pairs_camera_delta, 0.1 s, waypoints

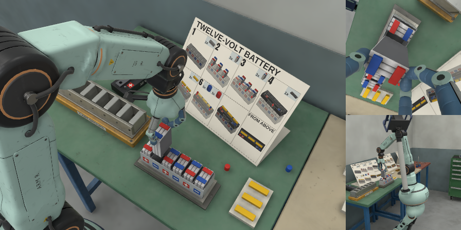R -17 28 897, 0 59 81, 56 -67 49, 35, tips 0 -58 146, 5 7 144, -5 7 144. Base. Camera 938, 1 -59 -80

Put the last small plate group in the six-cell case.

position x=+0 y=+5 z=+8 rotation rx=+0.1 ry=-0.1 rz=-0.2 grip=-15 thumb thumb_x=+0 thumb_y=+31 thumb_z=-4 index index_x=-22 index_y=-17 index_z=-20 middle middle_x=+22 middle_y=-17 middle_z=-19 | base forward=+0 left=+0 turn_left=+0.0
